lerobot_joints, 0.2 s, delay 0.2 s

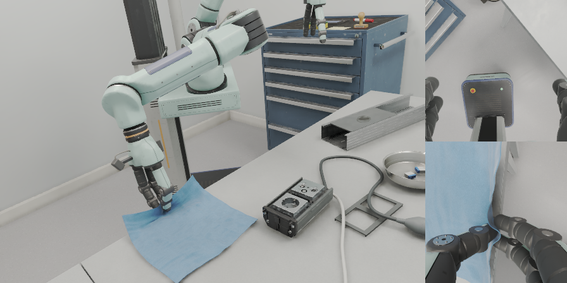R joints 61 59 -86 99 63 96 36, -69 -799 787, 17 -18 -97, -64 72 -25, 0, tips 0 -9 177, 15 6 179, -15 5 179. L joints -48 41 -12 83 -32 82 108, 522 -105 1027, 0 0 -100, 0 -100 0, 152, tips 0 92 177, 15 -91 178, -15 -91 178. Torso joints 455. Camera 109 -1501 1273, -4 90 -43, 99 -2 -13
{"right_j1.pos": 60.9, "right_j2.pos": 59.1, "right_j3.pos": -86.0, "right_j4.pos": 98.8, "right_j5.pos": 63.0, "right_j6.pos": 96.5, "right_j7.pos": 35.8, "right_grip.pos": 0, "right_thumb_x.pos": 0.0, "right_thumb_y.pos": -9.0, "right_thumb_z.pos": 177.5, "right_index_x.pos": 15.2, "right_index_y.pos": 5.8, "right_index_z.pos": 179.2, "right_middle_x.pos": -15.2, "right_middle_y.pos": 5.2, "right_middle_z.pos": 178.8, "left_j1.pos": -48.2, "left_j2.pos": 41.1, "left_j3.pos": -12.3, "left_j4.pos": 83.2, "left_j5.pos": -31.6, "left_j6.pos": 81.7, "left_j7.pos": 108.4, "left_grip.pos": 100, "left_thumb_x.pos": 0.0, "left_thumb_y.pos": 92.1, "left_thumb_z.pos": 176.6, "left_index_x.pos": 15.2, "left_index_y.pos": -90.6, "left_index_z.pos": 178.0, "left_middle_x.pos": -15.2, "left_middle_y.pos": -90.6, "left_middle_z.pos": 178.0, "t1.pos": 455.2}

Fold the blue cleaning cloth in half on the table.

{"right_j1.pos": 58.1, "right_j2.pos": 65.9, "right_j3.pos": -93.0, "right_j4.pos": 85.7, "right_j5.pos": 48.8, "right_j6.pos": 99.3, "right_j7.pos": 52.6, "right_grip.pos": 0, "right_thumb_x.pos": 0.0, "right_thumb_y.pos": 4.0, "right_thumb_z.pos": 171.8, "right_index_x.pos": 15.2, "right_index_y.pos": -4.6, "right_index_z.pos": 174.6, "right_middle_x.pos": -15.2, "right_middle_y.pos": -4.3, "right_middle_z.pos": 174.4, "left_j1.pos": -48.1, "left_j2.pos": 41.2, "left_j3.pos": -12.3, "left_j4.pos": 83.3, "left_j5.pos": -31.5, "left_j6.pos": 81.5, "left_j7.pos": 108.4, "left_grip.pos": 100, "left_thumb_x.pos": 0.0, "left_thumb_y.pos": 92.1, "left_thumb_z.pos": 176.6, "left_index_x.pos": 15.2, "left_index_y.pos": -90.6, "left_index_z.pos": 178.0, "left_middle_x.pos": -15.2, "left_middle_y.pos": -90.6, "left_middle_z.pos": 178.0, "t1.pos": 457.1}
